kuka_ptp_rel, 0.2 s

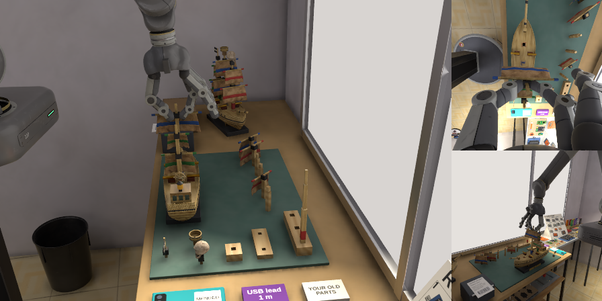R joints -63 17 -35 128 5 40 -1, 431 215 276, 8 2 -100, 99 13 8, 10, tips 0 -18 175, 30 95 176, 0 15 177, -30 95 176. Torso joints 845. Base. Camera 598 -830 668, -4 90 -43, 100 3 -3

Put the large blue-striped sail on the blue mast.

PTP_REL {A1 0.84, A2 0.98, A3 0.76, A4 0.17, A5 1.34, A6 -1.14, A7 -0.64}
GRIP(0.0)
